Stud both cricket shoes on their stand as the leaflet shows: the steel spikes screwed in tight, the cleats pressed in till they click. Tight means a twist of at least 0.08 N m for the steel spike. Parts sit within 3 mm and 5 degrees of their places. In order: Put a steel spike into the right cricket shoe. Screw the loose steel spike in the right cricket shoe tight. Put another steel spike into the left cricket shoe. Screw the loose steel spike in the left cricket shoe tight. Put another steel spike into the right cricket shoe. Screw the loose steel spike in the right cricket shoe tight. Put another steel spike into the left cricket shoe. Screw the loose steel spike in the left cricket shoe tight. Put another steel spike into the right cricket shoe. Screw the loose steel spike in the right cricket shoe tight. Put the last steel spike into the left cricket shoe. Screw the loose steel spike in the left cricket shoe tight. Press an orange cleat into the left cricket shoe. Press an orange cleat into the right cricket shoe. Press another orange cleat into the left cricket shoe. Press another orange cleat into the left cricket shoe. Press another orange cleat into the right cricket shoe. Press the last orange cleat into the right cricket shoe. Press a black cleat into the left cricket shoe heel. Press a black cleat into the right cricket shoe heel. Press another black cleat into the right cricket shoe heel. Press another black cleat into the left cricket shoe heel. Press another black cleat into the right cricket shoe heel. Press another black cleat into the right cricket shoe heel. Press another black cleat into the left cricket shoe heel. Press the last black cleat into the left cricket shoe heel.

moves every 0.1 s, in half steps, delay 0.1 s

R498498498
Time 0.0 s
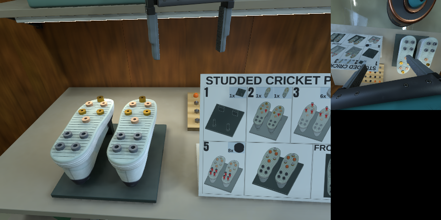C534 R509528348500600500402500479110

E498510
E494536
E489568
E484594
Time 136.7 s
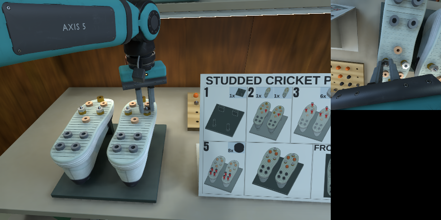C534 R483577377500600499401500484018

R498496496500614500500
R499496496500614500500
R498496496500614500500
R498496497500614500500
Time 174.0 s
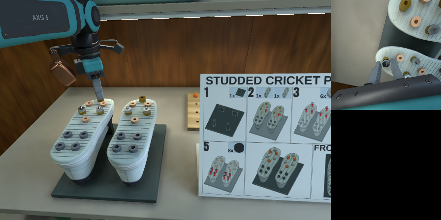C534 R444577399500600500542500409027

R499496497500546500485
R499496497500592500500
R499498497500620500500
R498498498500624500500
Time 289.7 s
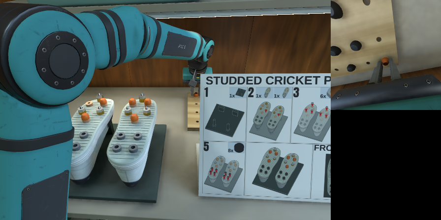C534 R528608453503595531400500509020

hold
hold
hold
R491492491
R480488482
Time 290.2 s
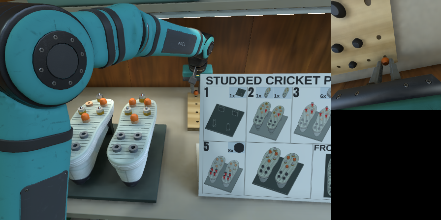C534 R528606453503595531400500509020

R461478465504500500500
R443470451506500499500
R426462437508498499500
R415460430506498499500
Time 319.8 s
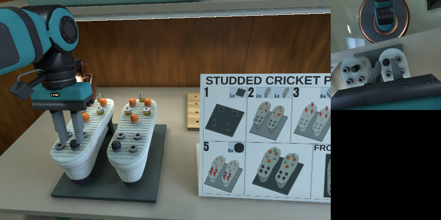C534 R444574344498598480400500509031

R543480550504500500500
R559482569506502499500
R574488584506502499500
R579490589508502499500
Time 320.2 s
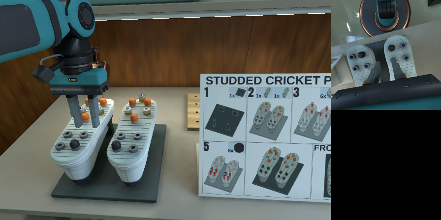C534 R453570354498598482401500510031

R583492590508500499500
R584494592508500499500
R584496592508502499500
R584500590510502499500
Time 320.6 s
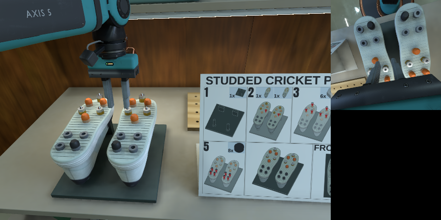C534 R469569372498599487401499511031

R586504587510502499500
R588510585510500499500
R587524576512500499500
R584538563512500497500
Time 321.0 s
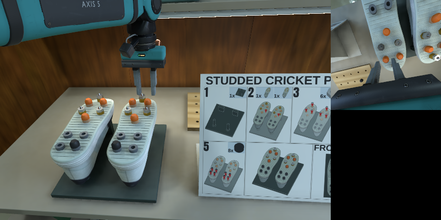C534 R485570389497600493401498512031

R584556549514500496500
R585570538516500496500
R586578532516500496500
R586580530513500494500
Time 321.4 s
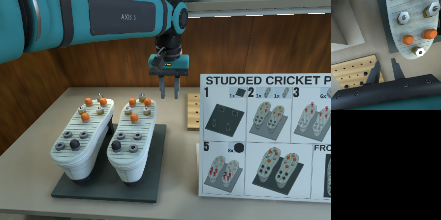C534 R502582399499600501401498512031

R587574536507498495500
R588566544
R591554554500498498500
R587546561496498498500
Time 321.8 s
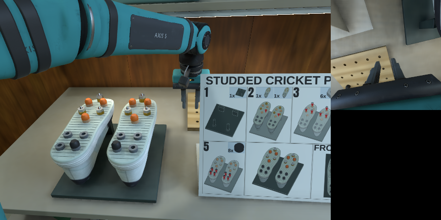C534 R519596407500600505401500511031

R581536558494498499500
R570530551494498501500
R552518537496498500500
R535512527
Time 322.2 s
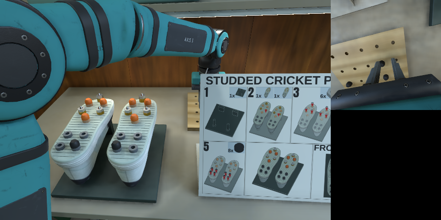C534 R534603418500600501400499509031

R517504512498500498500
hold
hold
hold
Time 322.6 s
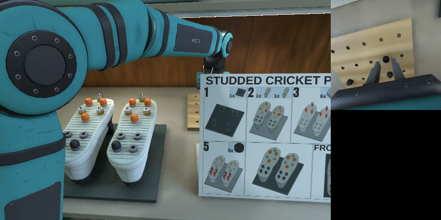C534 R537605420500600500400500509031

hold
R498506498
R498514498
R498522498
R498520498
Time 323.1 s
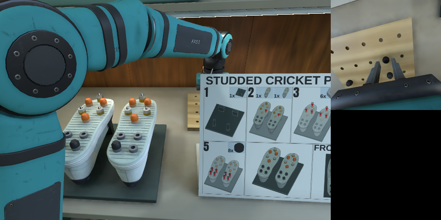C534 R537606420500600500400500509031

R500516498
R500510498
hold
R498500498
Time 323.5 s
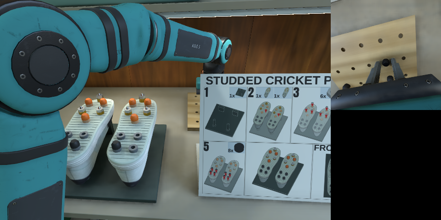C534 R537610420500600500400500509031

hold
R498498498500500500478
hold
hold
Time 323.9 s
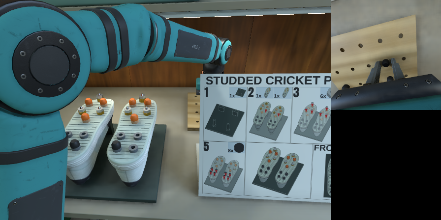C534 R537610420500600500400500509021

hold
R500490498
R500476498
R500472498
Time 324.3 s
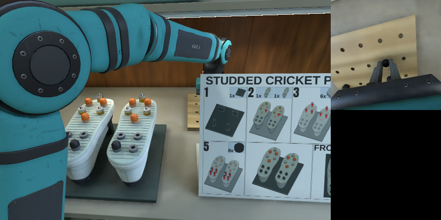C534 R537610420500600500400500509020

R498480498
hold
hold
hold
R489492493502500500500
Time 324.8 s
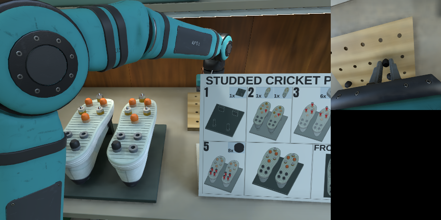C534 R537607420500600500400500509020

R475486486504500500500
R450474477510500499500
R429464468512500499500
R408454458514498499500
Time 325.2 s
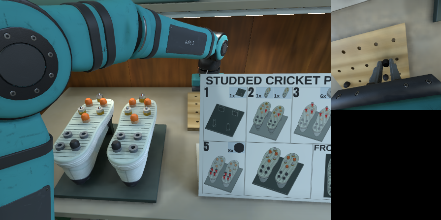C534 R531604418500600504400500509020

R397448455514498499500
R394442457514500499500
R394438463510500501500
R395432471506500501500
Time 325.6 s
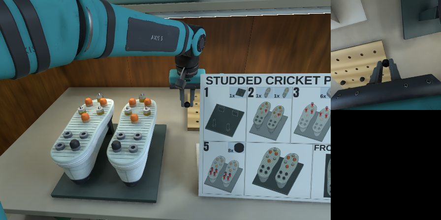C534 R512595410502599513400501509020

R396426477
R398422483498500500500
R398422485496500502500
R400428483492500503500
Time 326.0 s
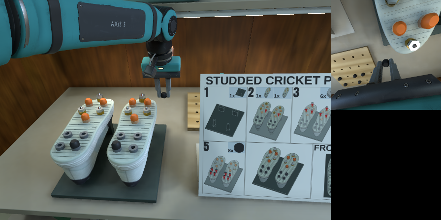C534 R493581406502599514400501509020

R402438476490500503500
R402456460488500501500
R405470442486500501500
R411484419
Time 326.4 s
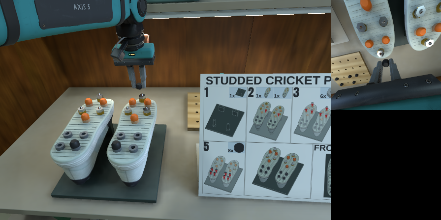C534 R474571401501600508400501509020

R417492405492500503500
R421496394
R424498392496500502500
R428498392496502500500
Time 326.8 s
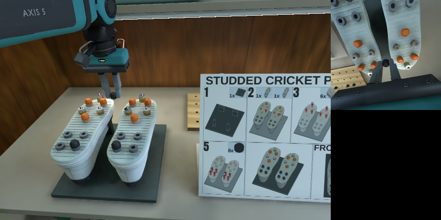C534 R458570383501600503400501509020

R430500392
R430500392
R432502392498500502500
R440504399496500502500
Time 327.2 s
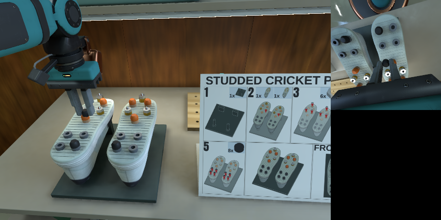C534 R445570362501600502400501509020

R450506412
R464506433
R476504454
R488504475
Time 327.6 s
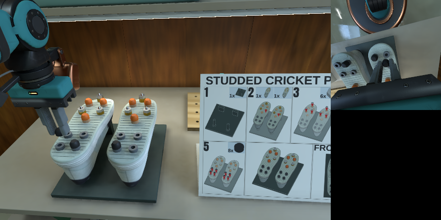C534 R436571347501600501400501509020

hold
hold
hold
hold
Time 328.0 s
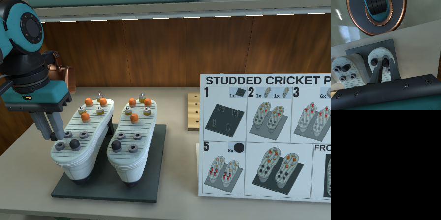C534 R434572345500600500400500509020

hold
R502498500
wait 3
R500506500
R502514500
R502518500
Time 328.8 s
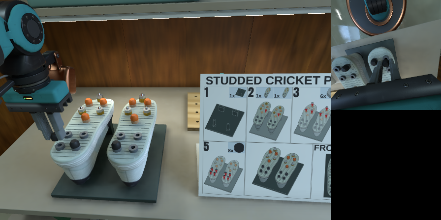C534 R435572345500600500400500509020

R500516500
R500514500
R500510500
R500510500
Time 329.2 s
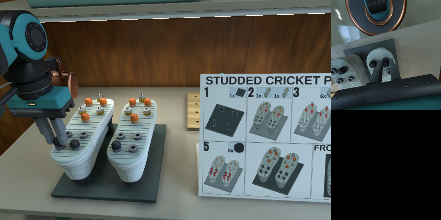C534 R435576345500600500400500509020

R500508498
R500506498
hold
R502502500
